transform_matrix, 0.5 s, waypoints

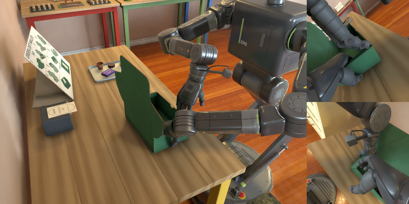R 402 92 907, -33 -12 -94, 89 31 -35, 70, tips 15 5 125, 21 88 125, 2 94 129, -13 88 122, -27 88 109. L 512 105 795, -2 -2 -100, -3 100 -2, 6, tips 16 -37 123, 21 -58 124, 4 -58 124, -13 -60 121, -28 -59 109. Base. Camera 855 657 1463, -35 -73 -59, -90 44 -1
right matrix: -0.331 0.886 -0.325 0.402 0.944 0.309 -0.118 0.092 -0.004 -0.346 -0.938 0.907; gripper: 0.070; thumb: 0.015 0.005 0.125; index: 0.021 0.088 0.125; middle: 0.002 0.094 0.129; ring: -0.013 0.088 0.122; little: -0.027 0.088 0.109
left matrix: -0.999 -0.028 -0.024 0.512 -0.027 0.999 -0.016 0.105 0.025 -0.016 -1.000 0.795; gripper: 0.006; thumb: 0.016 -0.037 0.123; index: 0.021 -0.058 0.124; middle: 0.004 -0.058 0.124; ring: -0.013 -0.060 0.121; little: -0.028 -0.059 0.109
base: 0.000 0.000 0.000

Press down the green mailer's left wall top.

right matrix: -0.394 0.883 -0.254 0.434 0.915 0.403 -0.019 0.004 0.085 -0.240 -0.967 0.933; gripper: 0.068; middle: 0.004 0.089 0.126
left matrix: -0.999 -0.029 -0.031 0.511 -0.029 1.000 0.002 0.108 0.031 0.003 -1.000 0.784; gripper: 0.000; thumb: 0.016 -0.046 0.120; index: 0.021 -0.057 0.123; middle: 0.004 -0.059 0.124; ring: -0.012 -0.061 0.121
base: 0.001 0.000 0.001
